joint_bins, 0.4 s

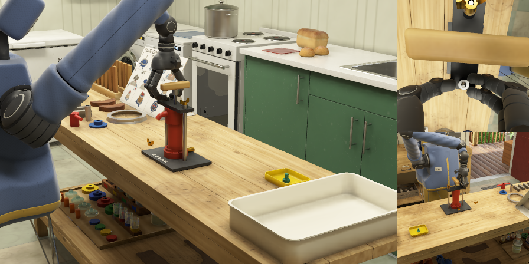R joints 138 17 -113 112 -65 39 1, 623 29 213, -1 0 -100, -100 -6 1, 20, tips 0 -24 159, 15 18 160, -15 19 160. Torso joints 447. Camera -332 -1966 742, 46 84 -28, 88 -48 0

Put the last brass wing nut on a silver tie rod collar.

134 119 131 117 127 139 128 53 128 128 127 128 131 128 128 131 128 128
